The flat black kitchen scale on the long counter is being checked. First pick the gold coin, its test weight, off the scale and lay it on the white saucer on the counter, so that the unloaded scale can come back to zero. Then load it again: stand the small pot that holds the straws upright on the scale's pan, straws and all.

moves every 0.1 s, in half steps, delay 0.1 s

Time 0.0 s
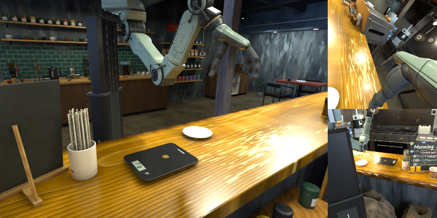C516 R562517426500600500598500480115t519487648i527625649m505626650r484626645e501525476

hold
Rm500498500
Ri497500500m500477498r500488501
Ri495500500m501448482r500451492
Ri493500499m502435455r502430465
Rm502453449r503440438
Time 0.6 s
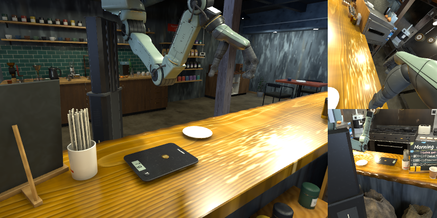C516 R562517426500600500598500480099t519487648i524624649m506586640r483593643e501525476

Rm502479464r504471444
Rm501495486r501494469
Rm500498492
R500500500i500501500m500500494r500500498
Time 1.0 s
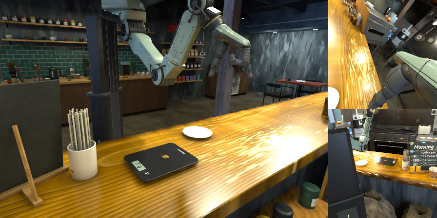C516 R562517426500600500598500480080t520487647i520621650m508552594r487548581e501525476

R487512496t500503501i500497500
R468530488t500507501i500494500
R449546479t500510501i500491500
R434558472t500511500i500490500
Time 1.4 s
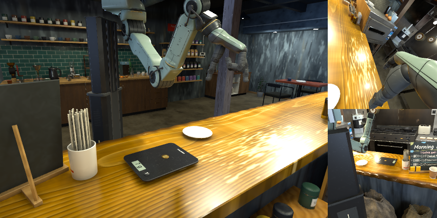C516 R555523423500600500598500480070t520494649i520614650m508553590r487548580e496529476

R428564471t500510500i500490500
R426566473t500510500i500489498
R426568473t500510500i500489492
R428568471t500510495i501490486
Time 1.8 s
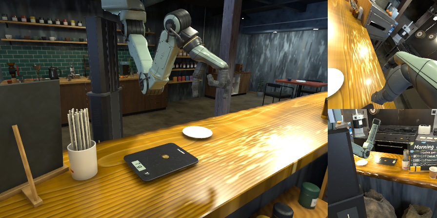C516 R539538417500600500598499480050t520507649i520599647m508553590r487548580e484538478

R428566471t500511488i501491483
R428566471t501510484i502491488
R426566471t501507487i501496494
R426566471t502506491i501496499
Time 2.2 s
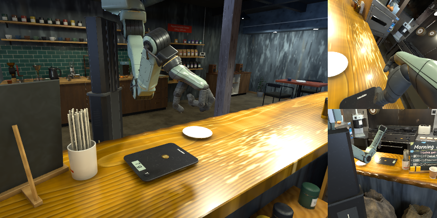C516 R522553411501600500598500480031t521520634i522588630m508553590r487548580e474544481

R430566473t501505495i500497500
R433562474
R443552478t500502499
R454540482t500502500
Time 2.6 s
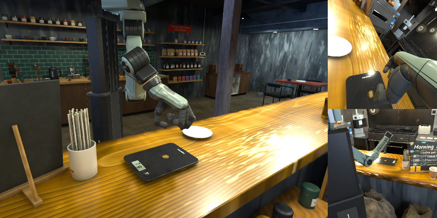C516 R507567405501600500598499480024t522525629i522585630m508553590r487548580e466547482

R470526489t500503500
R487514496i500498500r500500499
R496504499t501505499i501494499m500500497r500500497
Rt500501500i500499500m500500499r500500499
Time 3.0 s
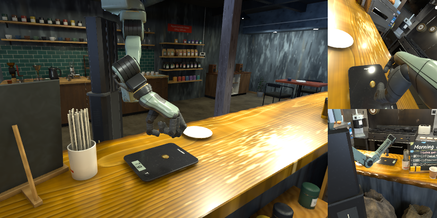C516 R503571403500600500598500480020t522528629i523583630m508553589r487548579e463548483

Ri500502500m500500501r500500501
Rm500500502
Rt500499500
R500514500
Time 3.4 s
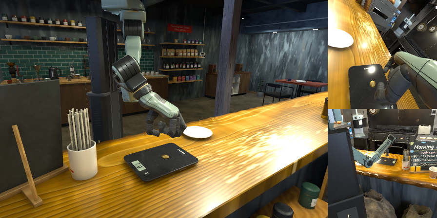C516 R503571403500600500598500480021t522528629i523584630m508553590r487548580e464548483

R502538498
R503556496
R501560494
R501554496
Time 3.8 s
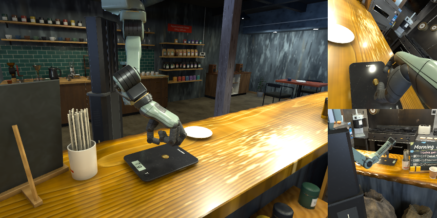C516 R503581402500600500598500480021t522528629i523585630m508553590r487548580e463549485

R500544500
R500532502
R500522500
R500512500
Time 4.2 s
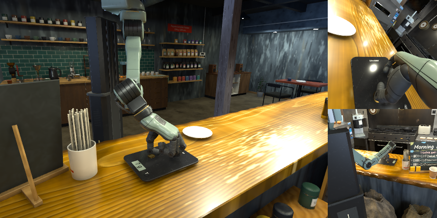C516 R504589402500600500598500480021t522528629i523585630m508553590r487548580e463551487

hold
hold
R500482500500504500500
R496462501500508500500
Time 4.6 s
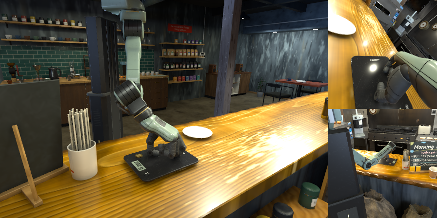C516 R504588402500600500598500478021t522528629i523585630m508553590r487548580e463551487

R484450501500518500500
R469450501500526500500
R455460502500528500500
R445472500502528500500
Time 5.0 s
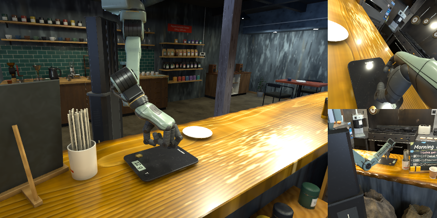C516 R497578402500600499592499462021t522528629i523585630m508553590r487548580e461553489

R449480499502526500500
R459486501500520500500
R475492502500512502500
R490496500
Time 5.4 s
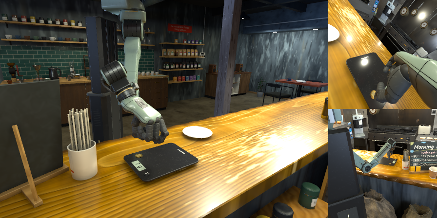C516 R488574403500600500585499448021t522528629i523585630m508553590r487548580e457555492

R498498500
R500500500500500500500
R500500500
hold
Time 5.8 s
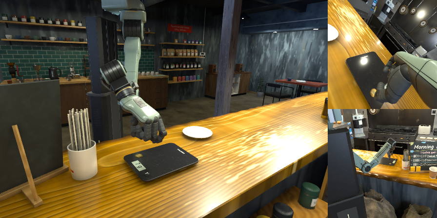C516 R488574403500600500585500447021t522528629i523585630m508553590r487548580e457555492

R498502500
R484516501
R469532501
R465544502
R469548501
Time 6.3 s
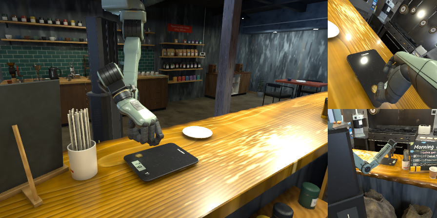C516 R483579403500600500585500448021t522528629i523585630m508553590r487548580e455556494

R482542501
R492536501
R498528502
R500518500
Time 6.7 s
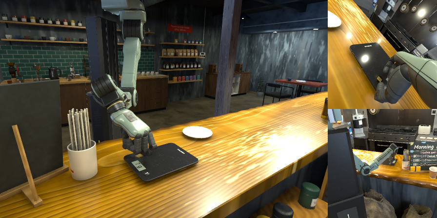C516 R480588403500600500585500448021t522528629i523585630m508553590r487548580e454558496

hold
hold
Rt500502500i500499501
Rt500505500i500496501
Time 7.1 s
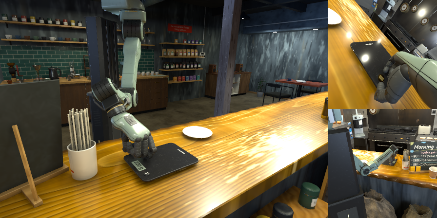C516 R480590403500600500585500448021t522528629i523584630m508553590r487548580e454558496

hold
Ri500496500
Ri500495500
Rt500501500
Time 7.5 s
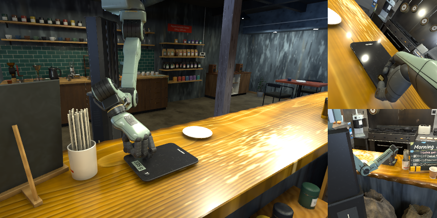C516 R480589403500600500585500448014t522533629i523580630m508553590r487548580e454558496

R500502502t500502500i500496501
Rt500503500i500496501
Rt500503500i500496501
Rt500503500i500495500
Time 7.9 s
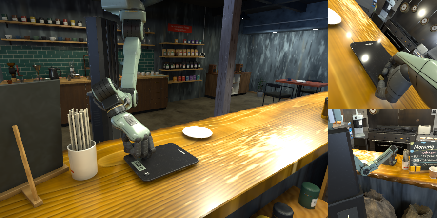C516 R480589403500600500585500447009t522535629i524575630m508553590r487548580e454558496

Rt500499500i500499500
Rt500501499i500498499m500500499r500500499
Rt501502498i501497498m500499496r500500496
R500494500
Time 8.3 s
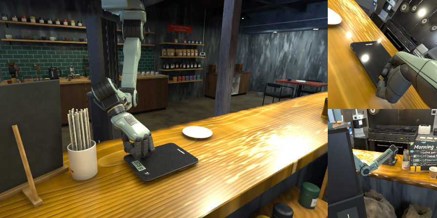C516 R480590403500600500585500447009t522535629i524574630m508552589r487548579e454558497

R500486500t500504498i500496499m500500496r500500496
R500482500i500496499m500500496r500500497
R500480500t499502499m500500496r500500497
R500474500t500501500i501497499m500500496r500501497
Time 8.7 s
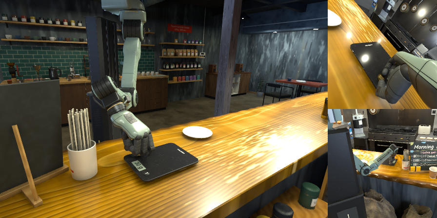C516 R480587403500600500585500447008t522536628i524575631m508552584r487548574e454558496

R500470500m500501498
R500472500
R500478500m500500501r500501501
R500488500
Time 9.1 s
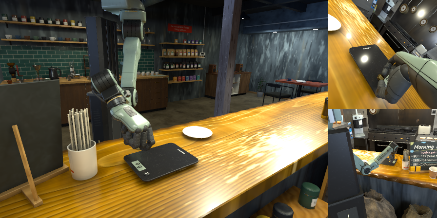C516 R480581403500600500585500447008t522536629i524574631m508553581r487549572e454556494

hold
hold
hold
R521498520
R543494542
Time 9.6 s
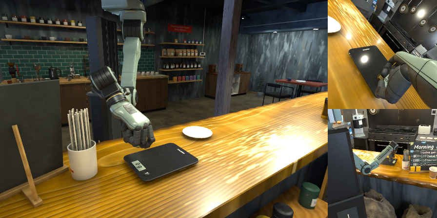C516 R480580403500600500585500447008t522536629i524574631m508552582r487550573e455557495

R561492559
R571492569
R574494574
R575496572t500503499i500496499
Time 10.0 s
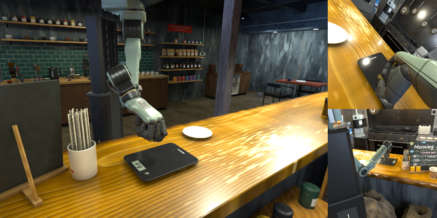C516 R494578417500600499585500447008t522536629i524574631m508552582r487550573e460563505

R575500572m500501499r500500499
R573504572t500504498i500496498m500501498r500500498
R574504574i501495498m500501497r500500497
R574504574
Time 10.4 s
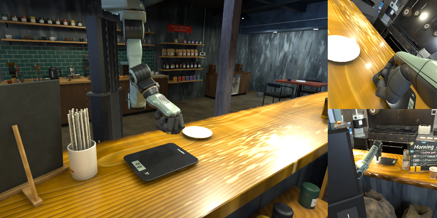C516 R511578433500600499585500447008t522536629i524574631m508553580r487550572e465567517

R575504572r500501498
R575504572m500500499
R573508572
R571514569
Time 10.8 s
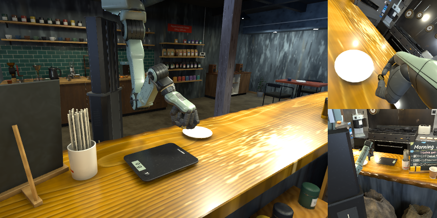C516 R526579447499600499585500447009t522536629i524574631m508553579r487551569e468569524

R562526562
R550538549
R529544530
R512546512
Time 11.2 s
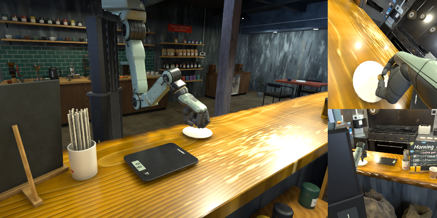C516 R541586461499600500585500447009t522536629i524574631m508553578r487551569e468571534

R504534503
R500520500t500504499
R498510500t500503499i501496498
Rm500500502r500499502
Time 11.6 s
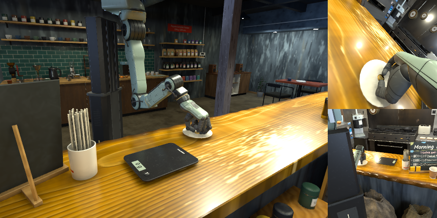C516 R541592462500600500585500448009t522535629i524574631m508553578r487551569e466572536

R500502500i500497499
Rm500499503r500499503
Rt500503499i500498499m500500501r500500501
Rt500501500i500499500m500500499r500500499
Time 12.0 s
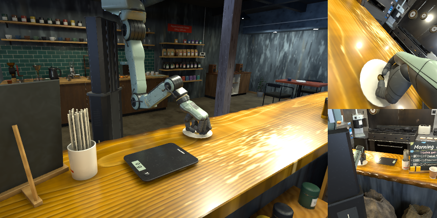C516 R541592462500600500585500448008t522535629i524574631m508553581r487550572e466572536

Rt500499500i501500500
Ri500501500
Rt500499500i500502500
Rt500498500
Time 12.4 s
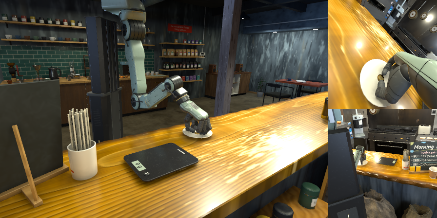C516 R541592462500600500585500448009t522535629i524574630m508553579r487550570e466572536

Rt500496501i499505501
Rt500493501i499509500m500500503r500500503
Rt500493501i499509500m500499506r500499506
Rt500495499i499508500m500500507r500499506
R500498500i500502500m500500506r500499505
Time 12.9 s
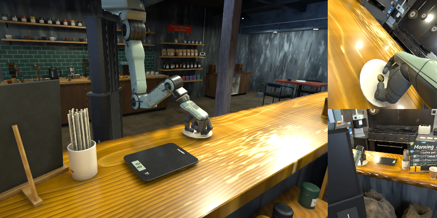C516 R541592462500600500585500448020t522528630i523583630m508552584r487549575e467572536

R500480500t500500499m500500505r500499504
R496458499496502501500t500504499i500496499m500500501r500500501
R487436494488502508500t500506499i500496499m500500496r500500497
R474426485479504517500t500501500i500499500m500500501r500500501
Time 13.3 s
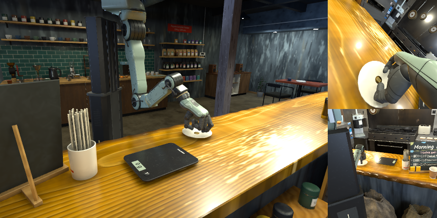C516 R540586462499600497585500447019t522529628i523582630m508553588r487549578e468571534

R453434469474506520500t500499501
R433452456472506521500t500499500i500499500m500500502r500500502
R420472449472504523500t500500501i500500501m500500501r500500501
R414486446472506523500t500501500i500499500
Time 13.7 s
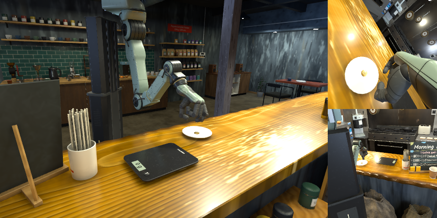C516 R528573453484596478583501443018t522530628i523581630m508552589r487548579e469571532

R412492444470506523500t500503499i500497499m500500498r500500498
R412492444470506523500t500501500i499500500m500500501r499500500
R414496444470506523500i500501500m500500501
R414496444468506523500r500500501
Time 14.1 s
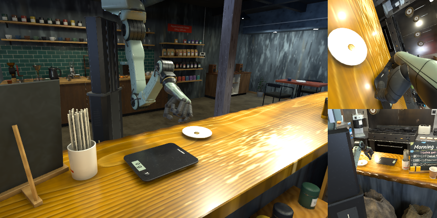C516 R508570440468585459580501440015t522532628i523580630m508552589r486548579e464572537

R412496444468506523500
R412496444470504523500
R412496444474504520500
R413496442481504515500
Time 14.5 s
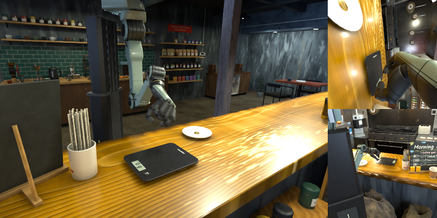C516 R488569427453568444577500437016t522531629i523582630m508552590r487548579e460573542

R413498438
R417502439495500503500
R427504442
R440508449
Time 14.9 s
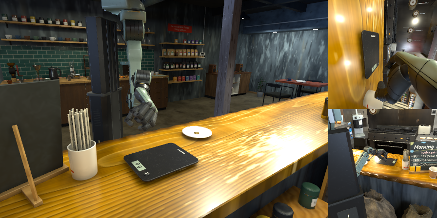C516 R470568414450562440577500436016t522531629i523582630m508552590r487548579e459572537

R454510459
R467510468
R483508483
R495502495
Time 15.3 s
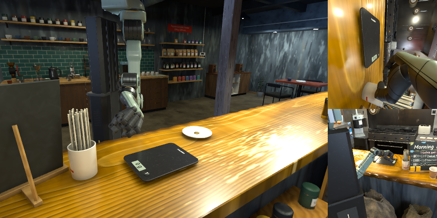C516 R461570406449562440577500436016t522531629i523582630m508552590r487548579e458572533

hold
hold
Rt500499501i500501503
Rt500493509i499510512m499501511r500499506
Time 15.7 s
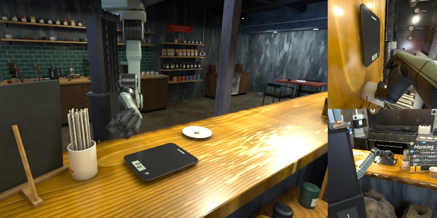C516 R460570405449562440577500436016t522531629i523582630m508552590r487548579e458572533

Rt501478519i500526520m498514538r499502530
Rt498467518i503535515m497549555r497534560
Rt499468510i504528506m498563546r497567558
Rt498477501i504514500m499551521r499567534
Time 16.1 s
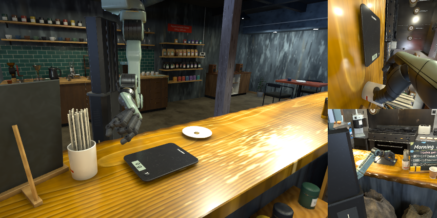C516 R460570405449562440577500436057t523511647i523608650m506566629r486551613e458572533

Rt498489498m500524503r500543507
Rt498495499i501502500m500515500r500519499
Ri501503499r500511498
R498500500t500504501i501498500m500499500r500502499
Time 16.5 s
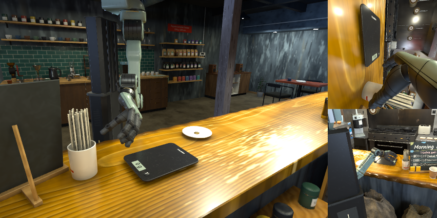C516 R460570405449562440577500436113t520488648i527623650m505619650r484620647e458572533

R486508485t500507501i500495500m500496499r500497499
R471516468
R460522452i500502498m500498500r500496500
R451524443i500504498
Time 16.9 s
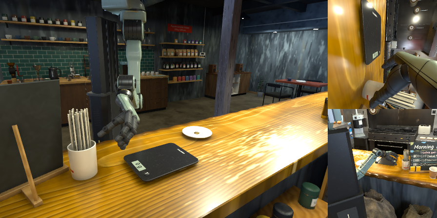C516 R456573401449562440576500436104t519494648i527614652m505620649r484620645e457571528

R451520445i501505498
R456516450i501505498
R465510459t500502501i500508498m500499500
R473506469t500507501i500505498m500498500
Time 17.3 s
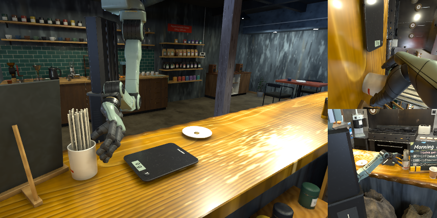C516 R445577389449562440576500436102t519494648i527614652m505618650r484619646e454568519

R483502481t501500500i500506498m500499500
R492502490t500498499i500500499
Ri500499499m500501500
hold
